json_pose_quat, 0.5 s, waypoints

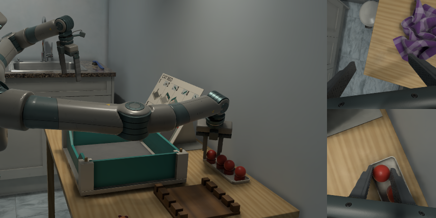R 849 -301 32, 23 33 -91, 82 -57 0, 41. L 478 434 238, 16 18 -97, 29 -95 -13, 128. Base. Camera 28 -1439 565, 45 86 -25, 89 -45 5
{"right": {"position": [0.849, -0.301, 0.032], "rotation": [0.094, -0.867, -0.454, -0.184], "gripper": 0.041}, "left": {"position": [0.478, 0.434, 0.238], "rotation": [0.080, -0.983, -0.138, -0.094], "gripper": 0.128}, "base": [0.000, 0.000, 0.000]}

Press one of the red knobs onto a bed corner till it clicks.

{"right": {"position": [0.850, -0.301, 0.056], "gripper": 0.001}, "left": {"rotation": [0.081, -0.983, -0.138, -0.094]}, "base": [0.000, 0.000, 0.001]}
